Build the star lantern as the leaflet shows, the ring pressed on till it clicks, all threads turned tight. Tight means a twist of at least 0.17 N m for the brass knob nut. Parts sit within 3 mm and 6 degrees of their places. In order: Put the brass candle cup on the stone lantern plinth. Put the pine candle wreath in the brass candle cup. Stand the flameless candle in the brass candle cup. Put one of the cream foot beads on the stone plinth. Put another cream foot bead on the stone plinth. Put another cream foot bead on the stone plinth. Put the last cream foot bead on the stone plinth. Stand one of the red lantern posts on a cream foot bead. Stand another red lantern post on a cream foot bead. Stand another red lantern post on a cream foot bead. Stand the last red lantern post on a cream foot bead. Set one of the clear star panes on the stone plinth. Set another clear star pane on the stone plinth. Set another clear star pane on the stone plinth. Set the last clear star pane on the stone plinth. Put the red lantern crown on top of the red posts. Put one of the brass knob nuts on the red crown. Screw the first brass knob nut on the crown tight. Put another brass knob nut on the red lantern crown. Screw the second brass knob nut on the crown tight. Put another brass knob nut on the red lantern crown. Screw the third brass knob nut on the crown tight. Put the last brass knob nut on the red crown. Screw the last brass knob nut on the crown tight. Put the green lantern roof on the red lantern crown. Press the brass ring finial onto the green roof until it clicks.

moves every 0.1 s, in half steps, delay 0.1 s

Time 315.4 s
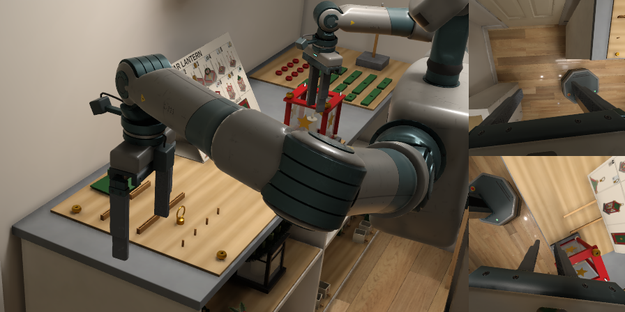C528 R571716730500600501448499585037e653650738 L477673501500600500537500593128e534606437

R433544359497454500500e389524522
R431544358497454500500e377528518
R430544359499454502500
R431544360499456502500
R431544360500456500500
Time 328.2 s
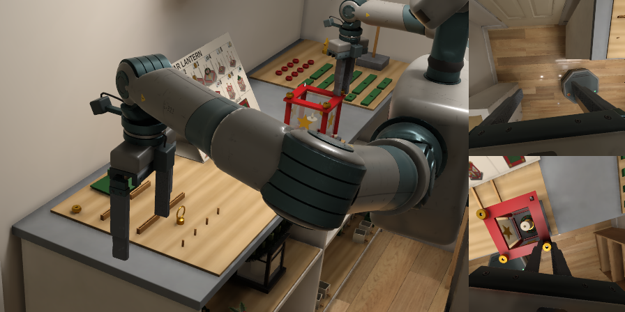C528 R599722785500600500589500546022e667648734 L477673501500600500537500593128e533606437

R501500498500644500500
R501500498500646500500
R501500498500646500500e497506500 Le497498500
R501500498500646500500
R501500498500648500500
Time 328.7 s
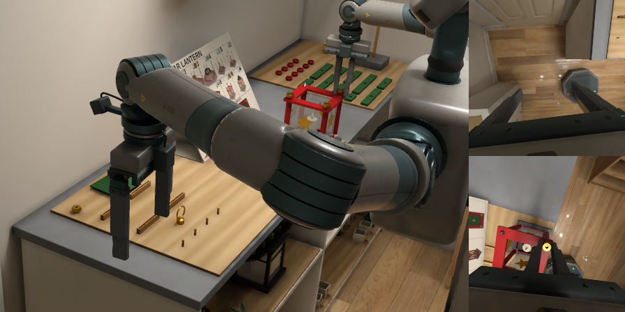C528 R599722785500600500587500451022e667648734 L477673501500600500537500593128e533606437

R501500498500652500500
R501500498500648500500
R501500498500646500500
R501500498500644500500
R501500498500644500500
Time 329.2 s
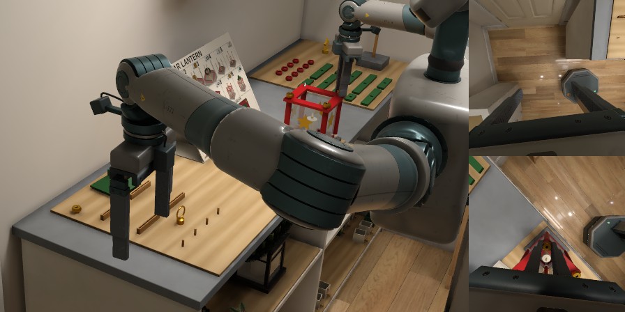C528 R599722785500600500499500400022e666648734 L477673501500600500537500593128e533606437

R501500498500644500500
R501500498500644500500e499504502
R501498498500644500500
R501498498500644500500
R501498498500646500500
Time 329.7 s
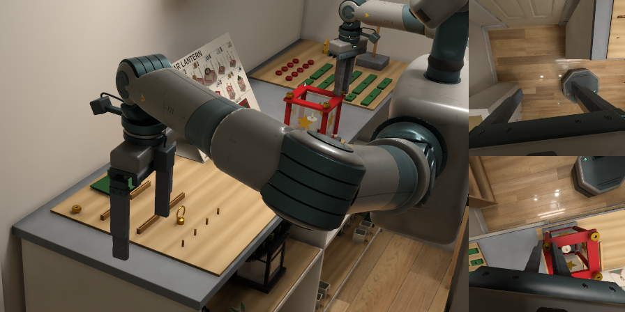C528 R599722785500600500414500449022e666648734 L477673501500600500537500593128e533606437

R501498498500646500500
R501498498500644500500
R501498498500644500500
R502498497500644500500
R502498497500644500500e500506500 Le497498500
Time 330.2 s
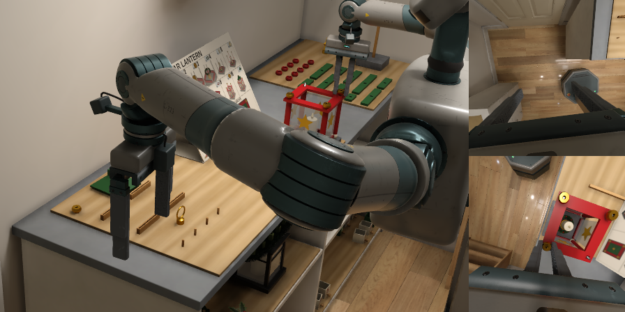C528 R599722785500600500412500548022e666648734 L477673501500600500537500593128e533606437

R502498497500644500500
R501498498500648500500
R501498498500652500500
R501498498500640500500
R501498498500598500500
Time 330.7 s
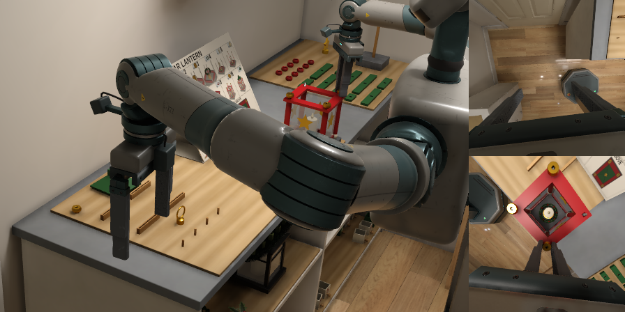C528 R599722785500600500496500600022e667648734 L477673501500600500537500593128e533606437

R501498498500554500500
hold
hold
hold
hold
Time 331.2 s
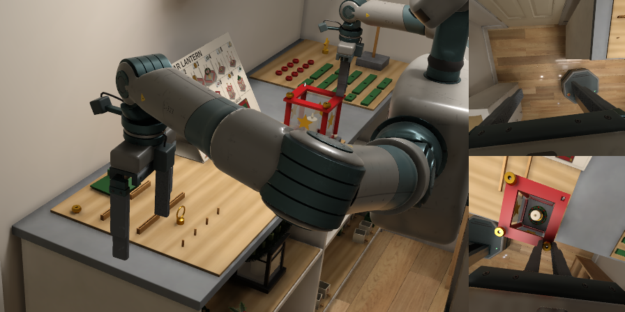C528 R599722785500600500530500596022e667648734 L477673501500600500537500593128e533606437

R501498498500500500510
hold
hold
hold
R502498497500474500500
R502498497500430500500
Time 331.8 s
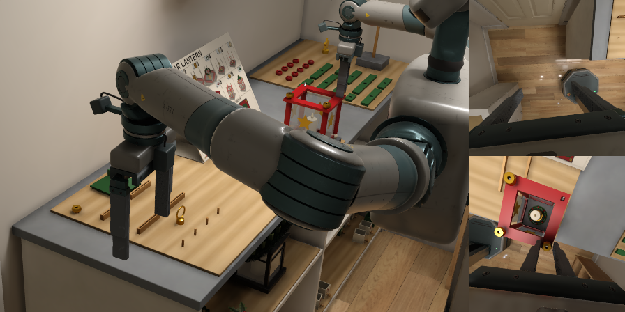C528 R599722785500600500527500596032e667648734 L477673501500600500537500593128e533606437

R501498498500388500500
R501498498500366500500
R501498498500358500500
R501496498500354500500
R501496498502354501500e500506500 Le499496502
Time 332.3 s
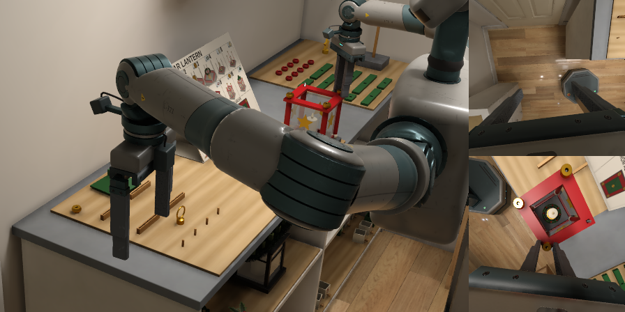C528 R599722785500600499434501575032e666648734 L477673501500600500537500593128e533606437

R501496498502352501500
R501498498502352501500
R502498497500350500500
R502498497500352500500
R501498498500354500500
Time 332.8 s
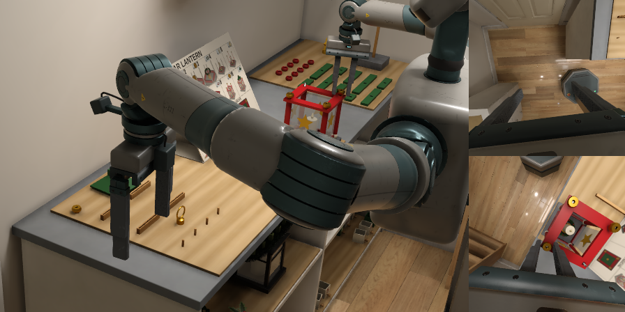C528 R599722785500600500402500480032e667648734 L477673501500600500537500593128e533606437

R501496498500354500500
R501498498500354500500
R501496498500354500500
R501498498500354500500e499506502 Le500498500
R501498498500354500500
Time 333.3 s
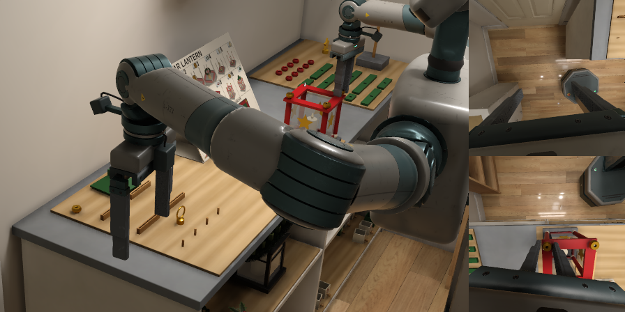C528 R599722785500600500458500409032e666648734 L477673501500600500537500593128e533606437

R501498498500354500500
R501498498500352500500
R501496498500352500500
R501496498500354500500
R502498497500354500500
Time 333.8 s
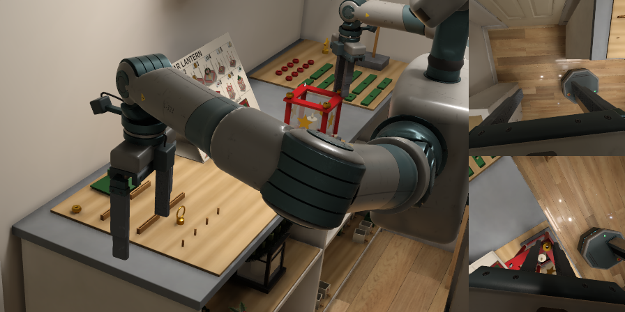C528 R599722785500600500566500425032e667648734 L477673501500600500537500593128e533606437

R501498498500354500500
R502498497500354500500
R501496498500378500500
R500496497500422500500
R501498498500464500486
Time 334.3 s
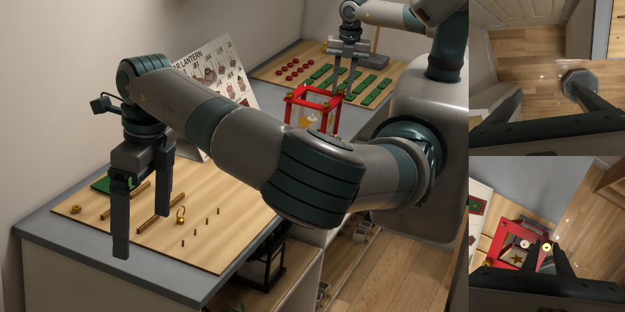C528 R599722785500600500600500497032e667648734 L477673501500600500537500593128e533606437

hold
R501498498
hold
R501498498500526500500
R501498498500570500493e497508500 Le499498502
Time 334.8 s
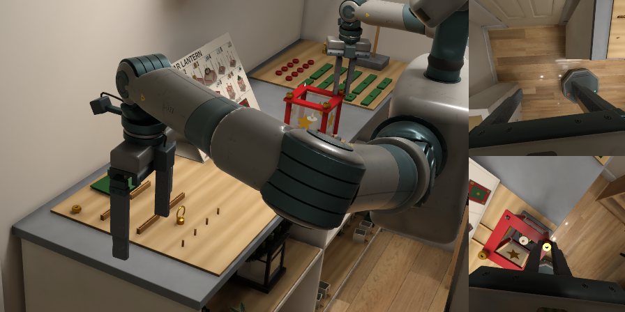C528 R599722785500600500600500499024e667648734 L477673501500600500537500593128e533606437

R501498498500612500504
R501498498500636500500
R501498498500644500500
R501498498500646500500
R501498498500646500500
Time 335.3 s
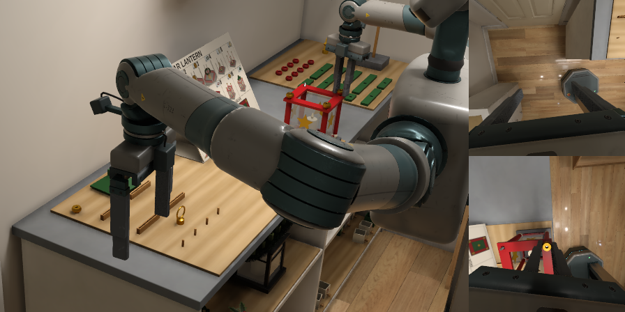C528 R599722785500600500562500421024e667648734 L477673501500600500537500593128e533606437

R501498498500646500500
R501498498500646500500
R501498498500646500500
R501498498500648500500
R501498498500648500500e499504502
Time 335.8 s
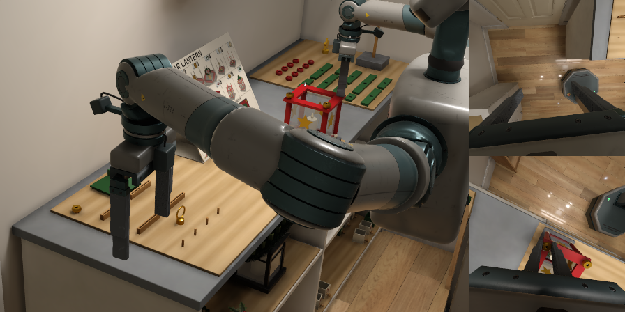C528 R599722785500600500463500407024e666648734 L477673501500600500537500593128e533606437

R501498498500648500500
R501498498500646500500
R501496498500646500500
R501496498500646500500
R501496498500646500500
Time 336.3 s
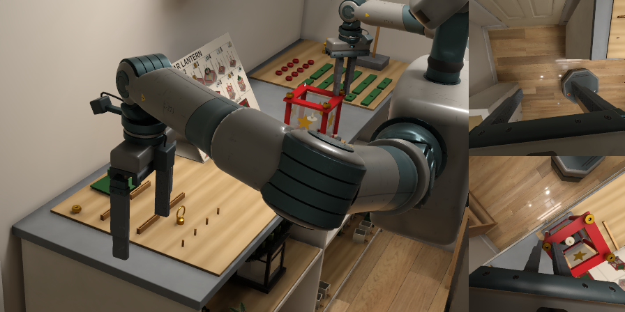C528 R599722785500600500401500486024e666648734 L477673501500600500537500593128e533606437

R501496498500646500500
R501496498500648500500
R501496498501648498500e499506502 Le497498500
R501496498501648498500
R501496498501650498500
